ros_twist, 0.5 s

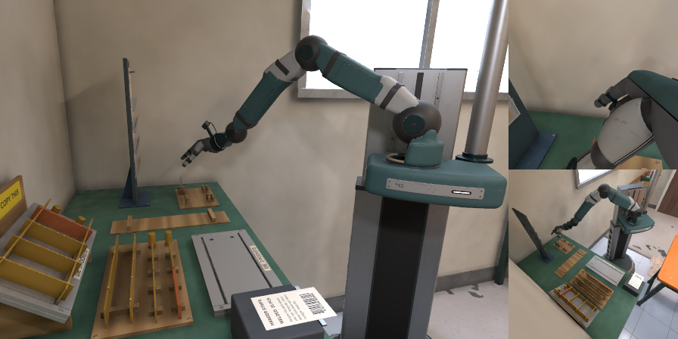R -41 -745 134, 42 -64 -64, -83 -56 2, 63, tips 15 -7 124, 15 100 126, 6 44 74. Base. Camera 1008 -102 412, -91 -32 -25, -34 94 2

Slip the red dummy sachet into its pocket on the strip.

twist: {linear: {x: -0.012, y: 0.024, z: -0.065}, angular: {x: 0.10, y: 0.05, z: 0.03}}
gripper: {position: 0.063}
thumb: {thumb_x: 0.000, thumb_y: 0.000, thumb_z: 0.000}
index: {index_x: 0.000, index_y: 0.000, index_z: 0.000}
middle: {middle_x: 0.000, middle_y: 0.000, middle_z: 0.000}
cmd_vel: {linear: {x: 0.000, y: 0.000}, angular: {z: 0.000}}
